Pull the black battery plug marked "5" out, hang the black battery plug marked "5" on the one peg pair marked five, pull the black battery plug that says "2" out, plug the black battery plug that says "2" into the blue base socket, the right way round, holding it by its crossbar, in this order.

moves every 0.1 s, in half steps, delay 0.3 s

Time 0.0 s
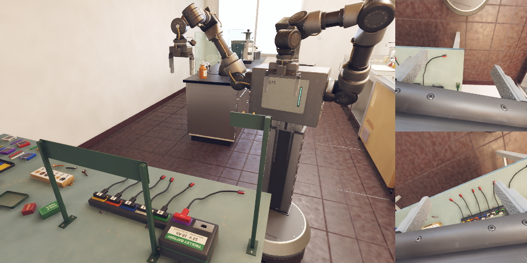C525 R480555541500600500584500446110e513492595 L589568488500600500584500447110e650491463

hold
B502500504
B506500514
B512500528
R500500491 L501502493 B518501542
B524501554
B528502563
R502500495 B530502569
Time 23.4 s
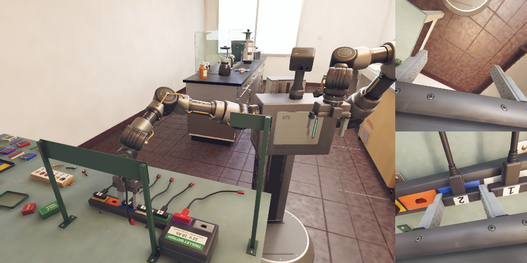C525 R429664426494599485593500463059e463574487 L621598446500600500600500499110e687521457

hold
R500498500
R501494502
hold
hold
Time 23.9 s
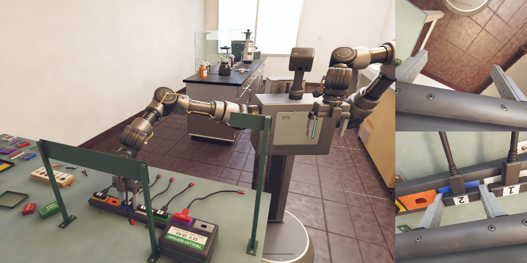C525 R429664426494599486593500463059e463574487 L621598446500600500600500499110e687521457

hold
hold
R500498500500500500510
R500498500500500500504
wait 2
R501498502
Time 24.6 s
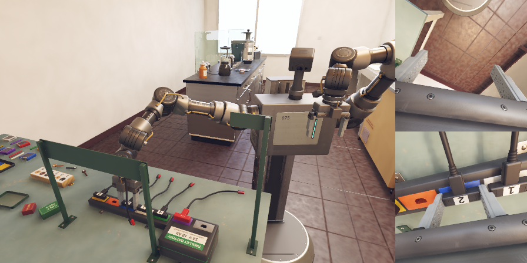C525 R429664426494599486593500463062e463574487 L621598446500600500600500499110e687521457

R501480502
R502460504
R508446516495500503500
R514444533489500505500e497472575
R518448547485500505500e501464598
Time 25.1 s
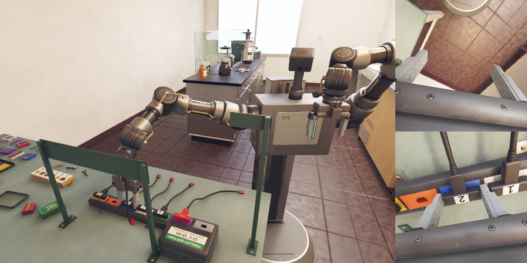C525 R429661426495599486593500463063e463572488 L621598446500600500600500499110e687521457

R521452552483500506500e510460602
R521460548485500505500e513470594
R516470537488500503500
R509482522492500502500
hold
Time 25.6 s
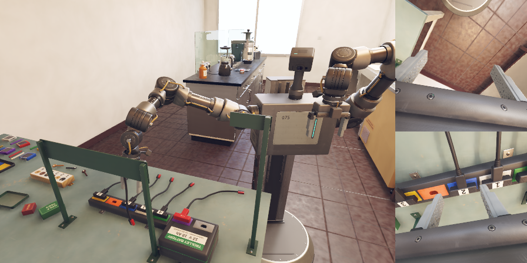C525 R433648436490596474593500463063e464564511 L621598446500600500600500499110e687521457

hold
hold
hold
hold
hold
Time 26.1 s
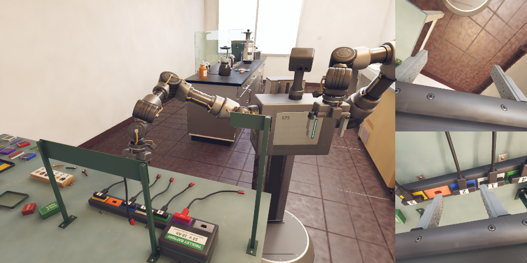C525 R434645440489595470593499464063e465563517 L621598446500600500600500499110e687521457

hold
hold
hold
hold
hold
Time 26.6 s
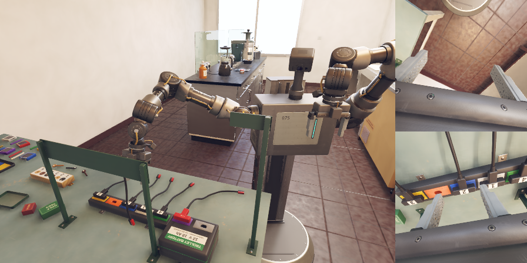C525 R434645440489595470593499464063e465563517 L621598446500600500600500499110e686521457

hold
hold
